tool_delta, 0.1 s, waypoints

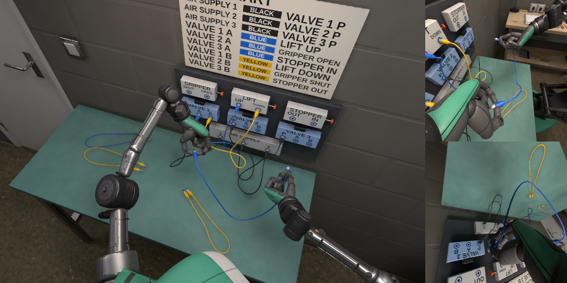R 231 824 475, 34 1 94, -55 81 19, 0, tips 16 41 124, 24 61 126, 6 47 124, -10 43 56, -22 42 51. L -64 814 543, -16 81 -56, -94 -30 -15, 2, tips 18 -34 106, 19 -57 107, 6 -45 64, -10 -43 57, -22 -42 51. Base. Camera 1104, -1 80 59, 100 1 0

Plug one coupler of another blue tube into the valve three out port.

R525531554499500501500t500511496i498492497m500498499r500500500l501500500 L500500500501500500498t500497499i501504498m500500500r500500500l500500500 B500501500
